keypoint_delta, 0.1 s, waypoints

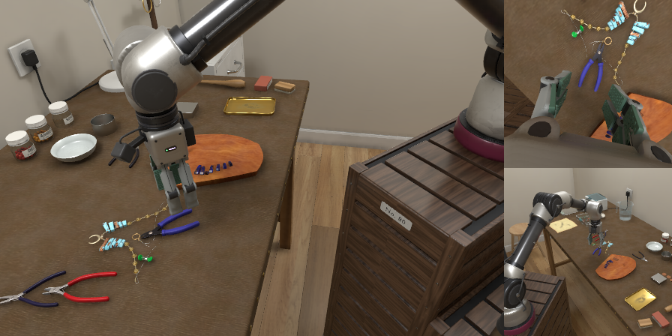R -158 429 491, 1 100 0, -47 0 88, 66. Camera 520, -3 61 79, 100 4 0

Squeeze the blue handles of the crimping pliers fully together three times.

R495533501498499500499499500
